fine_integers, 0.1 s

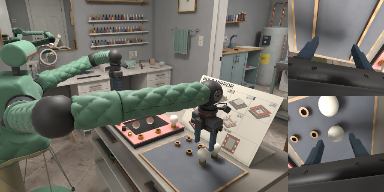R 766 -720 102, -1 0 -100, 18 -98 0, 60. L 610 8 132, 0 0 -100, 18 -98 0, 78. Base. Camera 308 -1269 552, 34 87 -35, 93 -37 -2
76611,-72004,10250,31279,2824,-81,6018,60999,767,13237,31272,2808,1,7763,0,0,0

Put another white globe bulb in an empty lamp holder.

76572,-72000,10243,31281,2837,38,6018,60981,772,13249,31276,2807,10,7763,2,5,-1
